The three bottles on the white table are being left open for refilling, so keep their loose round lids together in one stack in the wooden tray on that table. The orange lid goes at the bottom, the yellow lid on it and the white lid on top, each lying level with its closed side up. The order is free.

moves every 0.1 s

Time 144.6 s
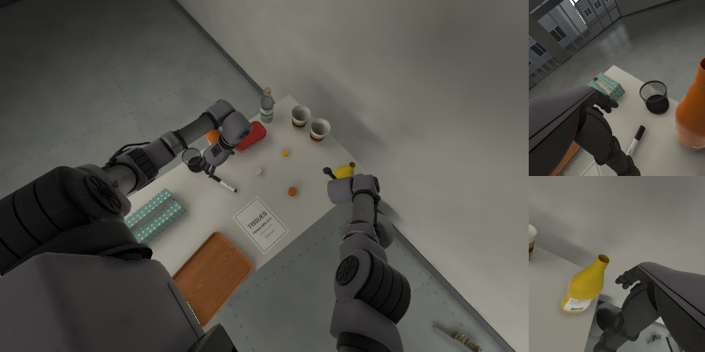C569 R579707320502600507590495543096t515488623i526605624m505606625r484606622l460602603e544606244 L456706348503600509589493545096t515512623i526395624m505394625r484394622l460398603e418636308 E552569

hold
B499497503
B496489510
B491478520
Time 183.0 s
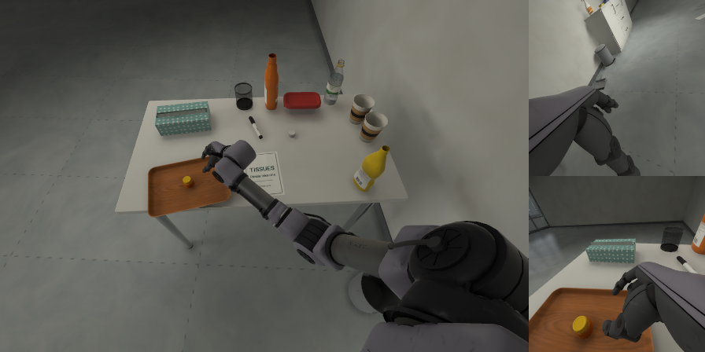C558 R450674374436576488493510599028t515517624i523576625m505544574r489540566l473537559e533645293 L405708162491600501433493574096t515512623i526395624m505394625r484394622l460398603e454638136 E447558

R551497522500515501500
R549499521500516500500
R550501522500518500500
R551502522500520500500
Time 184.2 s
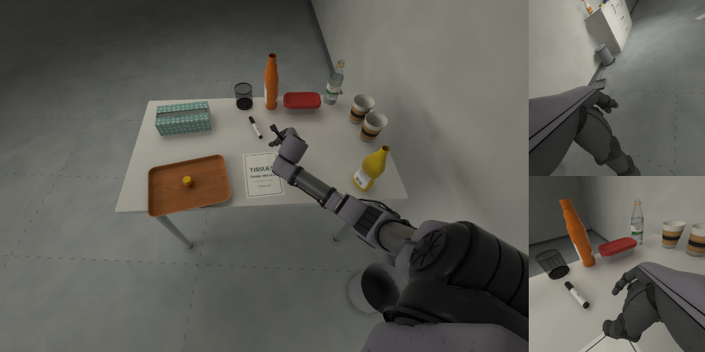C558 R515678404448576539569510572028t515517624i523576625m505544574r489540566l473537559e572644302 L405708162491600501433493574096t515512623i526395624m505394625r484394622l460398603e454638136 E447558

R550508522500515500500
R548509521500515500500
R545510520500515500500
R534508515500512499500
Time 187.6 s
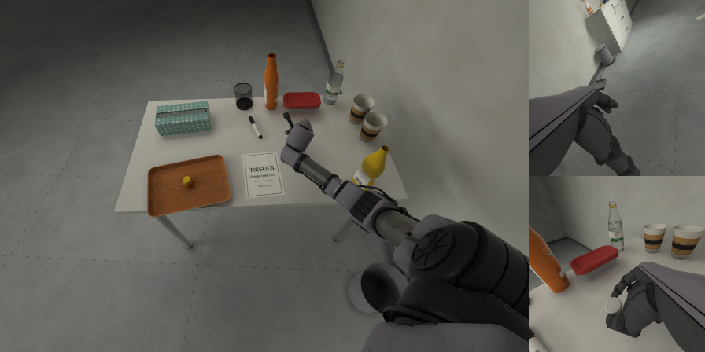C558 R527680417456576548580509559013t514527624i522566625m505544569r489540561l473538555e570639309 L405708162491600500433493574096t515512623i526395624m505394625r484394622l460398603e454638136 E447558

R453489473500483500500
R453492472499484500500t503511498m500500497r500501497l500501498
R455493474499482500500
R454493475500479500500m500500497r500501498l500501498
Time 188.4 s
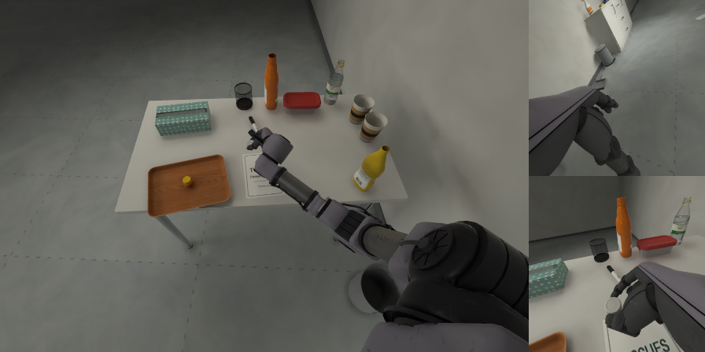C558 R488674395438576520540509591013t515527624i522566625m505544564r488541556l473539551e559646299 L405708162491600500433493574096t515512623i526395624m505394625r484394622l460398603e454638136 E447558

R453497474500478500500
R454498475500479500500
R453500474499481501500
R452501473499483501500
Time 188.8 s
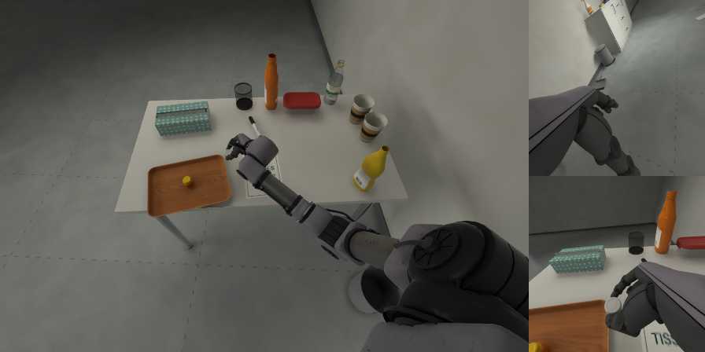C558 R465673381435576498507509599014t515527624i522566625m505545563r488543555l472540551e548647295 L405708162491600500433493574096t515512623i526395624m505394625r484394622l460398603e454638136 E447558

R453502474500484500500
R458502477500485500500
R466502481500488500500
R478502488500492500500
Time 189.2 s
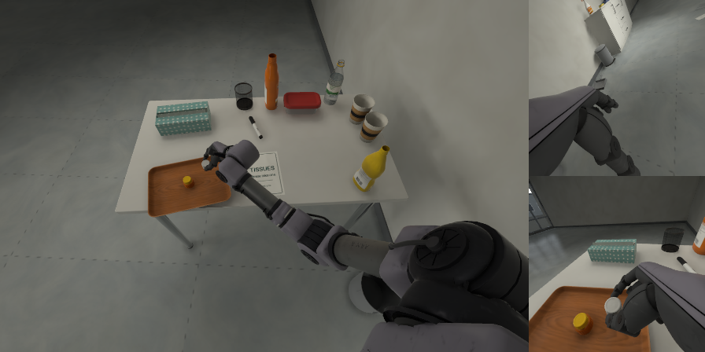C558 R447674370437576484486509599014t515527624i522566625m505545563r488543555l472540551e535646292 L405708162491600500433493574096t515512623i526395624m505394625r484394622l460398603e454638136 E447558

R489501494500495500500
R497501498
hold
hold
R500500500
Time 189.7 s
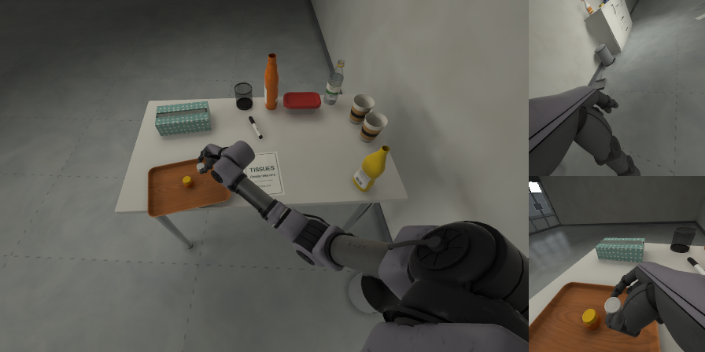C558 R444674369438576481481509598014t515527624i522566625m505545563r488543555l472540551e533645292 L405708162491600500433493574096t515512623i526395624m505394625r484394622l460398603e454638136 E447558

hold
hold
R490504497
R480508494
R472510492
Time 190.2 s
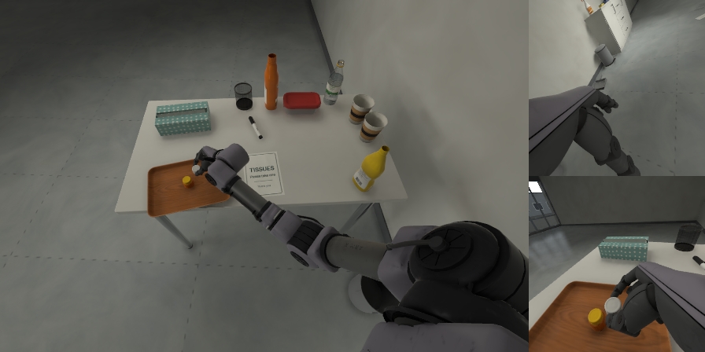C558 R439677367438576481481509598014t515527624i522566625m505545563r488543555l472540551e529644291 L405708162491600500433493574096t515512623i526395624m505394625r484394622l460398603e454638136 E447558

R471511491
R476510493
R484509495
R490508497
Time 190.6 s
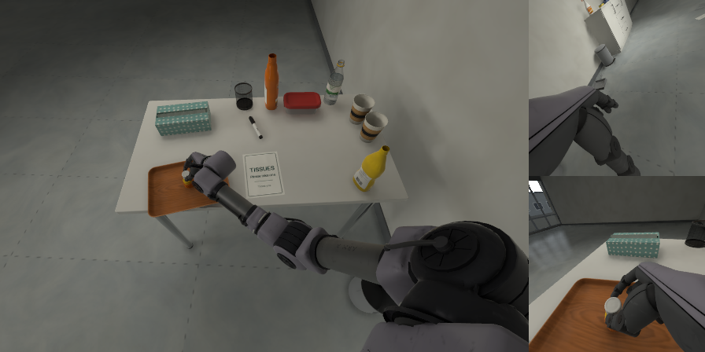C558 R430681364438576481481509598014t515527624i522566625m505545563r488543555l472540551e520641289 L405708162491600500433493574096t515512623i526395624m505394625r484394622l460398603e454638136 E447558

R494508498
R497509499
R500510500t501508498i499492498
Rt501503499i500497499
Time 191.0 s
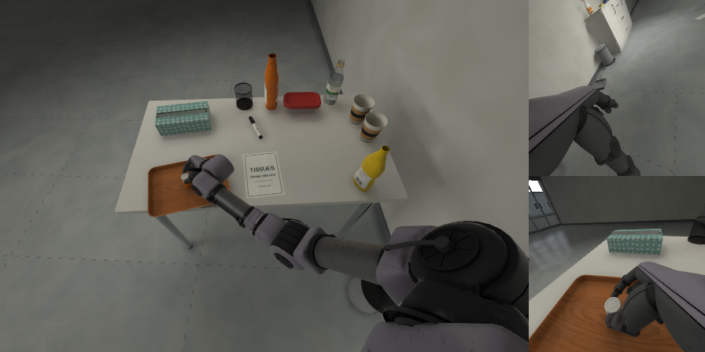C558 R428685364438576481481509598014t514527624i522566625m505545563r488543555l472540551e519640289 L405708162491600500433493574096t515512623i526395624m505394625r484394622l460398603e454638136 E447558

R500502500t500499500i500501500
R500501500
Rt500499500i500501500
Rt500499500
Rt500497500i500503500
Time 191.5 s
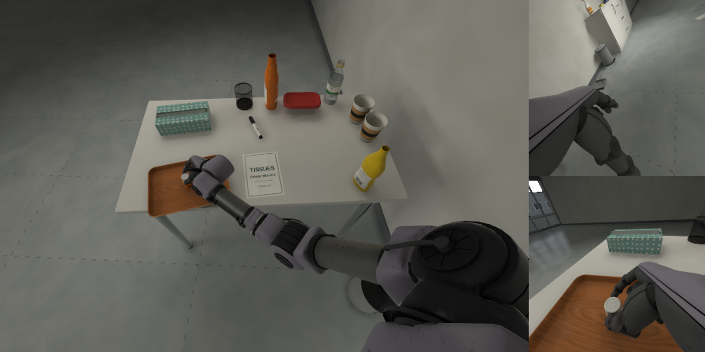C558 R428685364438576481481509598017t515524624i522568625m505545563r488543555l472540551e519640289 L405708162491600500433493574096t515512623i526395624m505394625r484394622l460398603e454638136 E447558

Rt500494500i501506500m500499503r500499503l500499502
Rm500499507r500497506l500499504
Rm500498507r500497506l500499504
Rm500500506r500498506l500499505
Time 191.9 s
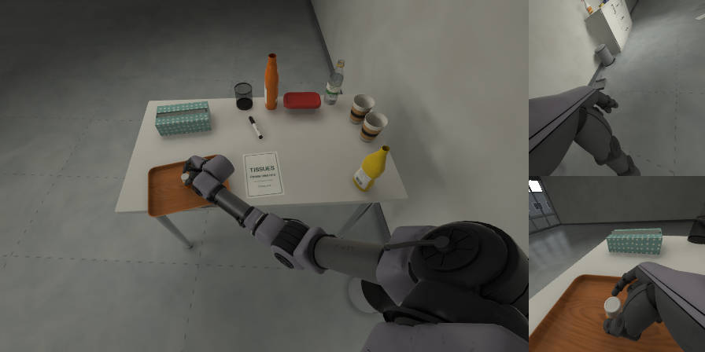C558 R428685364438576481481509598024t514519624i523574625m505543570r489540561l473539555e519640289 L405708162491600500433493574096t515512623i526395624m505394625r484394622l460398603e454638136 E447558

Rm500500505r500500505l500499505
Rr500500504
hold
Rl500500501
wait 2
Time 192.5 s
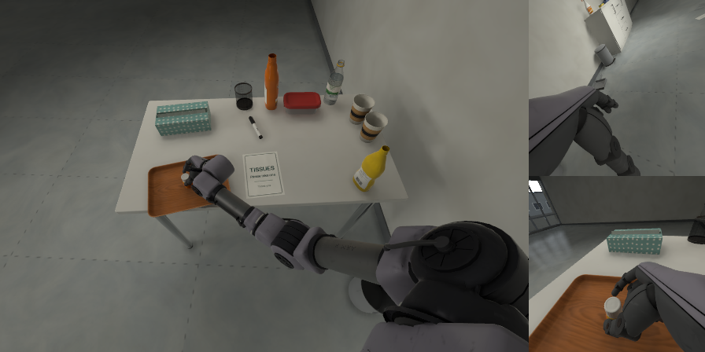C558 R428685364438576481481509598025t514519624i523574625m505543574r489540566l473538559e519640289 L405708162491600500433493574096t515512623i526395624m505394625r484394622l460398603e454638136 E447558

R505486502t500496500i500504500
R512473503t501493500i501507500
R523468504t501490500i501510500
R533472503t500489500i501511500
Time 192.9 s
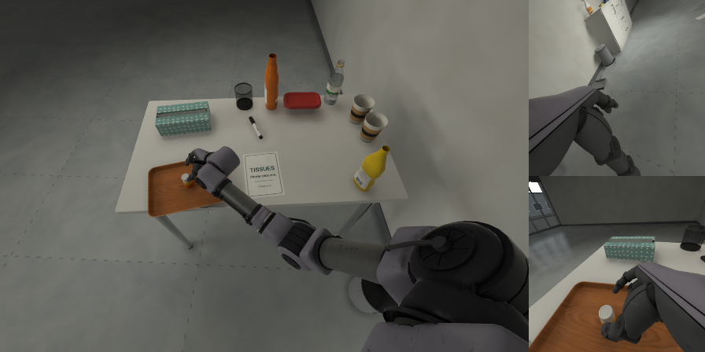C558 R435674365438576481482509598037t515511624i524582626m505543574r489540566l473538559e523643289 L405708162491600501433493574096t515512623i526395624m505394625r484394622l460398603e454638136 E447558

R543480502t500490500i501509500
R547490501
R541496500
R528498500
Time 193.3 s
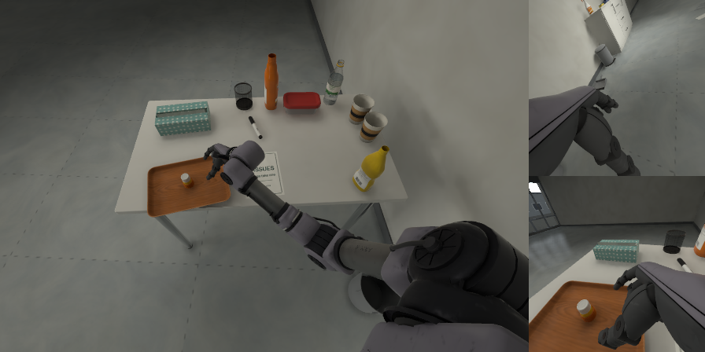C558 R452670366438576481482509598048t515503624i524589625m505543574r489540566l473538559e540648290 L405708162491600501433493574096t515512623i526395624m505394625r484394622l460398603e454638136 E447558

R513499500
hold
hold
hold
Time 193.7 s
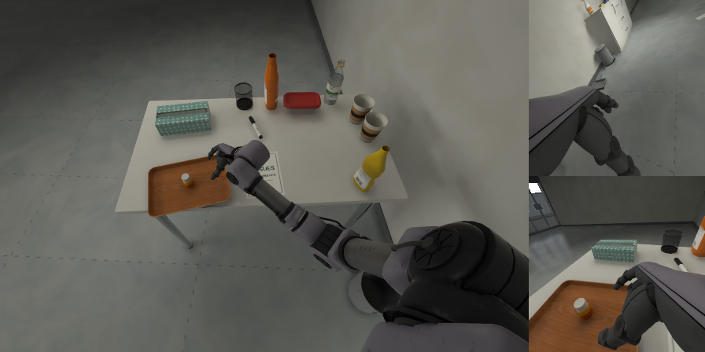C558 R455670365438576481481509598049t515503624i524589625m505543574r489540566l473538559e544649291 L405708162491600500433493574096t515512623i526395624m505394625r484394622l460398603e454638136 E447558

hold
hold
hold
hold
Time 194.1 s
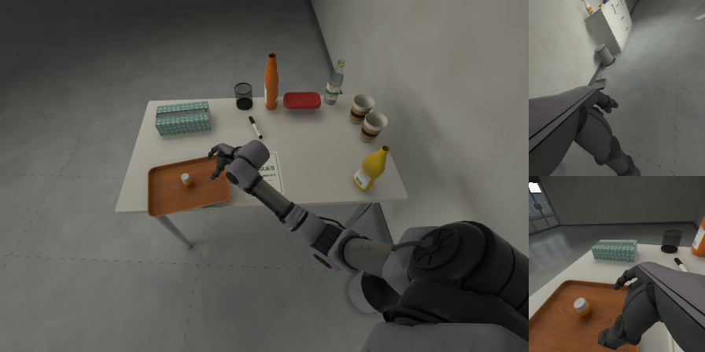C558 R455670365438576481481509598049t515503624i524589625m505543574r489540566l473538559e544649291 L405708162491600500433493574096t515512623i526395624m505394625r484394622l460398603e454638136 E447558

hold
hold
hold
hold
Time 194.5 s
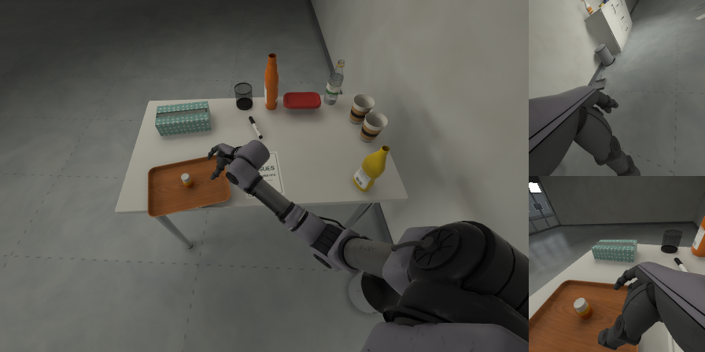C558 R455670365438576481481509598049t515503624i524589625m505543574r489540566l473538559e544649291 L405708162491600500433493574096t515512623i526395624m505394625r484394622l460398603e454638136 E447558

done
